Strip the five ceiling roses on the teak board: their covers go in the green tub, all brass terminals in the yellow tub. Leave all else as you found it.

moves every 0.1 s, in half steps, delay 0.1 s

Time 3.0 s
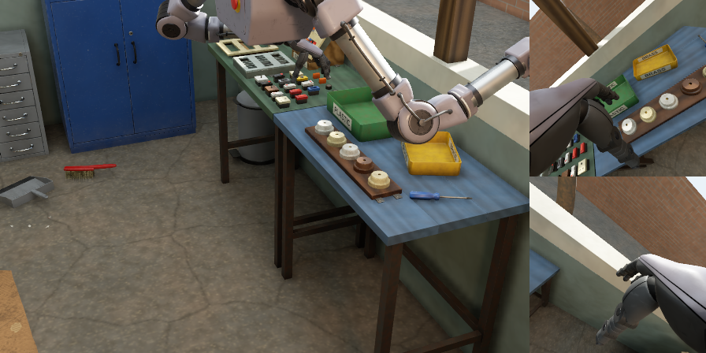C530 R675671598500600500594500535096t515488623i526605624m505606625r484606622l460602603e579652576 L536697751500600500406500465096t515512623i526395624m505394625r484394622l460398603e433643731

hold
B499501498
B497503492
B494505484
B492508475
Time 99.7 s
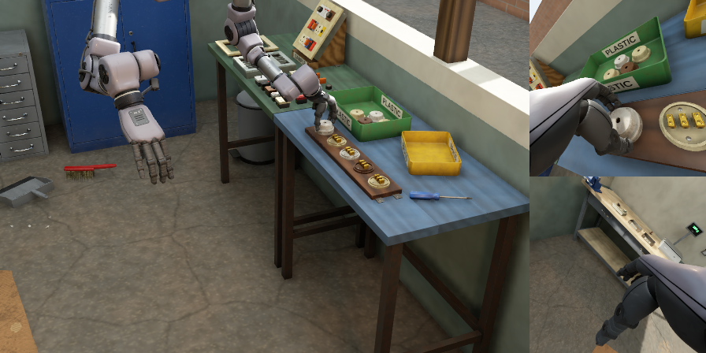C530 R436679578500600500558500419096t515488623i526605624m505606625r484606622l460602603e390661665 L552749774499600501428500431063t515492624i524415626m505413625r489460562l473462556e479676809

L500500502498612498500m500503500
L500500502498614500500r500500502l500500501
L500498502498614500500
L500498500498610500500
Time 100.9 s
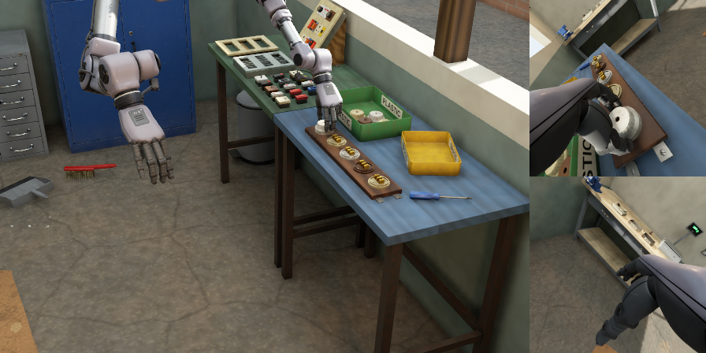C530 R436679578500600500558500419096t515488623i526605624m505606625r484606622l460602603e390661665 L552749775501600501476500597061t515491624i524415626m505415625r489460566l473462559e502652846

L500498498501588504500
L500496498501600504500
L500496498499608504500
L500498498499612504500
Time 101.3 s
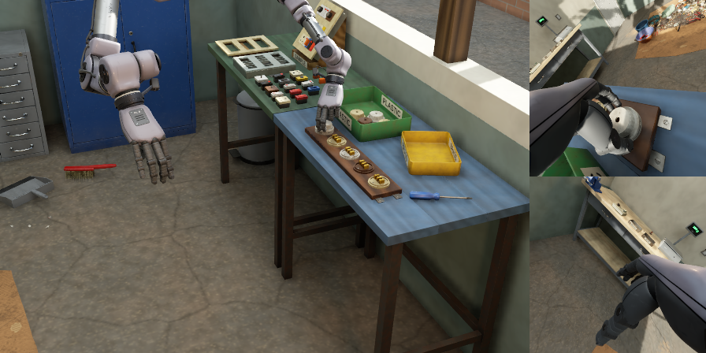C530 R436679578500600500558500419096t515488623i526605624m505606625r484606622l460602603e390661665 L552749774502600501544499590061t515491624i524415626m505415625r489460566l473462559e519650842

L500498498501612504500
L500500498502614502500
L500500498502614502500
L498500498502612502500
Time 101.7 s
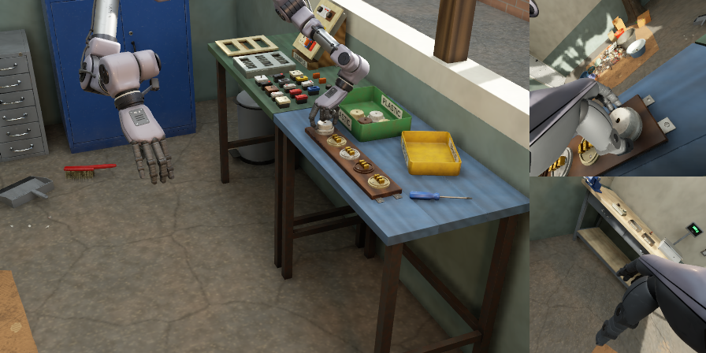C530 R436679578500600500558500419096t515488623i526605624m505606625r484606622l460602603e390661665 L552749774501600499596499528061t515491624i524415626m505415625r489460566l473462559e523661826

L500498500504592501500
L500498500504548501500
L500498502504514501500
hold
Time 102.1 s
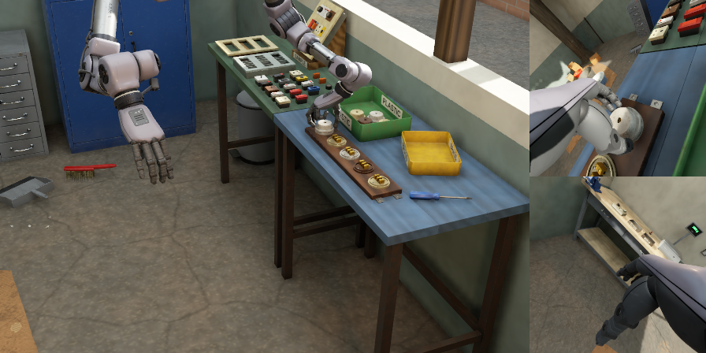C530 R436679578500600500558500419096t515488623i526605624m505606625r484606622l460602603e390661665 L552749774500600499597500476061t515491624i524415626m505415625r489460566l473462559e518670811

hold
Lt500497500i500503500m500503500
Lt500495500i500504500m500505500
Lt500495500i500504500m500505500
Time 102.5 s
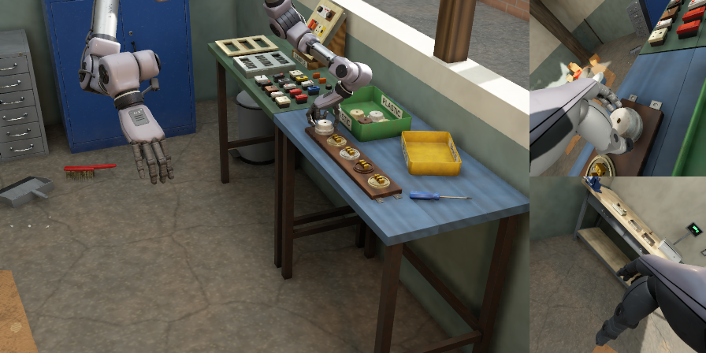C530 R436679578500600500558500419096t515488623i526605624m505606625r484606622l460602603e390661665 L552749774500600500597500476056t515489624i524418626m505418625r489460566l473462559e518670810

Lt500495500i500505500m500505500
Lt500496500i500505500m500505500
Lt500496500i500505500m500505500
Lt500501500i499505500m500499500
Lt500497500i500502500m500502500
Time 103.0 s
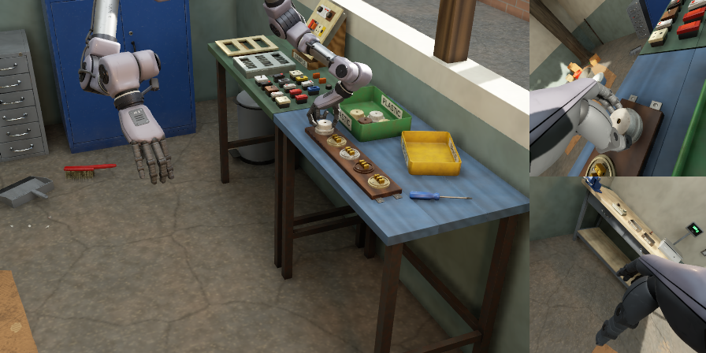C530 R436679578500600500558500419096t515488623i526605624m505606625r484606622l460602603e390661665 L552749774500600500597500476047t515485625i523424626m505422626r489460566l473462559e518670810

Lt501488499i500505499m500506499r500500498l500500498
Lt501479496i499509498m500510497r500500497
L500500500500480500500t502478496i499510498m500511497r500500497l500500497
L500502500500436498500t502477496i499511498m500513497r500500497
L500502500500402498500r500500497l500500498
L500502500500388500500r500500497l500500498
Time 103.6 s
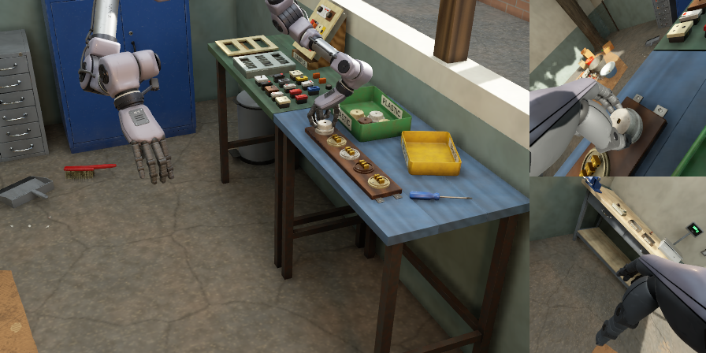C530 R436679578500600500558500419096t515488623i526605624m505606625r484606622l460602603e390661665 L552749774500600500600500507045t515484625i523425625m505422625r489460562l473462556e520668815

L502502500500386500500r500500497l500500498
L500502500500386498500
L500502502500386498500t502478495r500499497l500499498
L500502502500388498500
